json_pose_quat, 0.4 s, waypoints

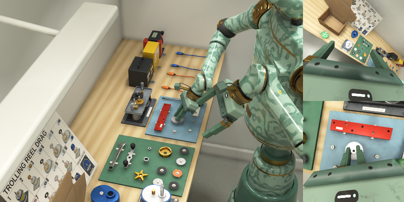R 374 -255 37, 52 2 -86, 4 -100 0, 17. L 391 306 518, 66 -17 -73, -2 -98 21, 110. Base. Camera 636 1298 1396, -7 -77 -63, -99 10 -1
{"right": {"position": [0.374, -0.255, 0.037], "rotation": [0.006, -0.963, -0.019, -0.268], "gripper": 0.017}, "left": {"position": [0.391, 0.306, 0.518], "rotation": [0.105, 0.930, 0.028, 0.351], "gripper": 0.110}, "base": [0.000, 0.000, 0.000]}

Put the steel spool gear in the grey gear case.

{"right": {"position": [0.394, -0.274, 0.075], "rotation": [-0.003, -0.964, 0.008, -0.267], "gripper": 0.000}}
